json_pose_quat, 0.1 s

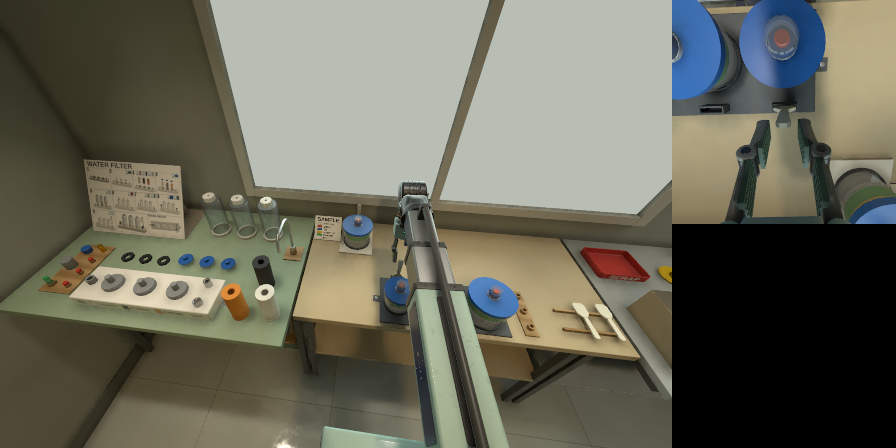R 631 39 130, -24 -1 -97, -1 100 -1, 30. Base. Camera 37 181 801, 73 9 -67, 13 -99 0
{"arm": {"position": [0.631, 0.039, 0.130], "rotation": [0.119, 0.002, -0.993, 0.006], "gripper": 0.030}, "base": [0.000, 0.000, 0.000]}

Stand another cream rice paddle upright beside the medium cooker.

{"arm": {"position": [0.643, 0.018, 0.160], "rotation": [0.095, 0.002, -0.995, 0.005]}}
